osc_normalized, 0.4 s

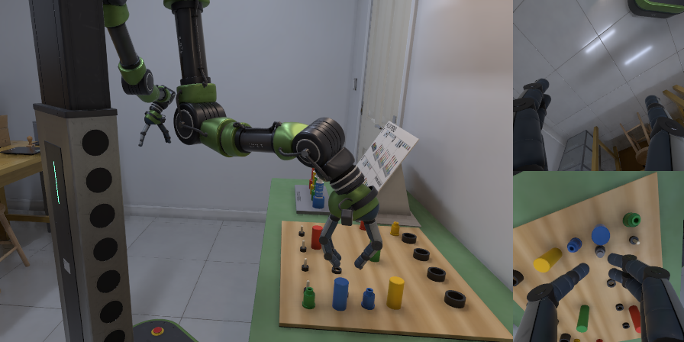R 126 -671 90, 0 0 -100, -46 89 0, 25, tips 0 -21 145, 12 21 146, -12 21 146. L 442 593 98, 0 0 -100, -100 0 0, 126, tips 0 75 145, 12 -74 147, -12 -74 147. Base. Camera -451 -983 433, 69 68 -26, 70 -71 2

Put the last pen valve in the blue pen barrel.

[0.004, 0.001, -0.141, 0.000, 0.000, 0.000, 0.76, 0.000, 0.031, -0.001, 0.000, -0.031, 0.000, 0.000, -0.028, 0.001, 0.000, 0.000, 0.000, 0.000, 0.000, 0.000, -1.00, 0.000, 0.000, 0.000, 0.000, 0.000, 0.000, 0.000, 0.000, 0.000, 0.000, 0.000, 0.000]
